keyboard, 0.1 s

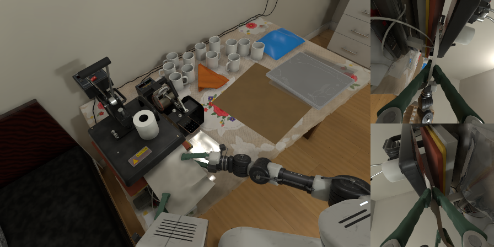R -96 873 452, -96 12 25, 9 99 -11, 1. L -167 868 280, 14 9 99, -9 -99 10, 2. Camera 1779, -9 80 59, 99 11 0

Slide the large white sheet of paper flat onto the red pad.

R> x1 L> z4
